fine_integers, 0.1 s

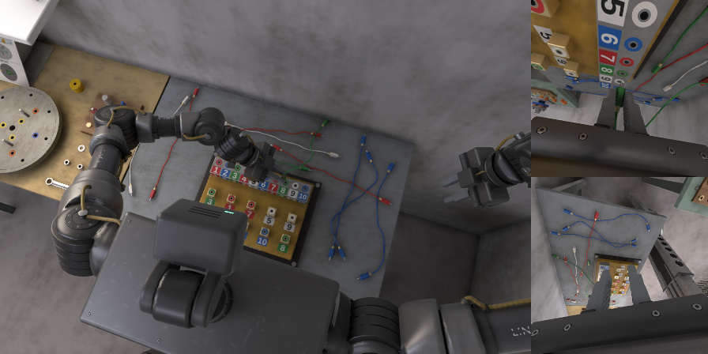R 413 -381 407, -13 28 -95, -91 -42 0, 26. L 422 10 116, 0 -68 -73, 100 -1 0, 13. Base. Camera 83 -101 1238, 27 13 -95, 32 -95 -4
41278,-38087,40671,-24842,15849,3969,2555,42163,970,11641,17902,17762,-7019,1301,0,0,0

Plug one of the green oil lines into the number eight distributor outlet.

41313,-38090,40656,-24841,15842,3952,2555,42135,228,10928,17914,17770,-7002,0,-10,0,0
